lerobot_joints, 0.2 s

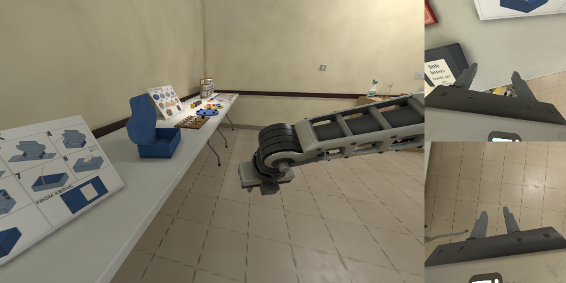R joints 122 34 -119 119 -103 69 -98, 467 -128 115, 51 -7 -86, 5 -99 11, 34. L joints 95 113 -73 132 103 -107 64, 214 427 134, 0 -1 -100, 70 -72 1, 76. Torso joints 243. Base. Camera 132 0 409, 91 -1 -42, -1 -100 0
{"right_j1.pos": 122.5, "right_j2.pos": 33.6, "right_j3.pos": -118.6, "right_j4.pos": 118.8, "right_j5.pos": -102.7, "right_j6.pos": 69.3, "right_j7.pos": -98.0, "right_grip.pos": 31, "left_j1.pos": 94.9, "left_j2.pos": 113.3, "left_j3.pos": -73.3, "left_j4.pos": 131.6, "left_j5.pos": 103.3, "left_j6.pos": -106.9, "left_j7.pos": 64.3, "left_grip.pos": 69, "t1.pos": 242.7, "forward.pos": 0.0, "left.pos": 0.0, "turn_left.pos": 0.0}

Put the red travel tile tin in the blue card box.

{"right_j1.pos": 122.2, "right_j2.pos": 33.6, "right_j3.pos": -118.5, "right_j4.pos": 118.9, "right_j5.pos": -102.9, "right_j6.pos": 69.4, "right_j7.pos": -97.9, "right_grip.pos": 31, "left_j1.pos": 86.0, "left_j2.pos": 122.5, "left_j3.pos": -69.8, "left_j4.pos": 126.6, "left_j5.pos": 102.1, "left_j6.pos": -102.2, "left_j7.pos": 55.1, "left_grip.pos": 69, "t1.pos": 243.0, "forward.pos": 0.1, "left.pos": 0.0, "turn_left.pos": 0.0}
